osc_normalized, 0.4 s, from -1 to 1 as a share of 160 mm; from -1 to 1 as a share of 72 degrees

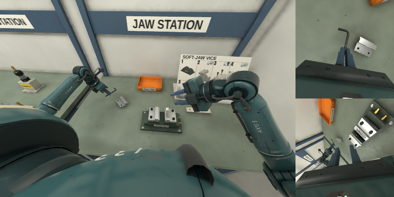R 419 17 219, 26 66 -70, -37 -60 -71, 31. L 474 449 64, 35 -19 -92, -35 -94 6, 6. Base. Head 20 46. Camera 105 28 520, 65 24 -72, 35 -94 0

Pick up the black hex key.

[0.009, 0.026, -0.028, 0.000, 0.000, 0.000, 0.44, -0.118, -0.513, 0.212, -0.116, 0.054, -0.009, 1.00, 0.000, 0.000, 0.000, 0.000, 0.000]
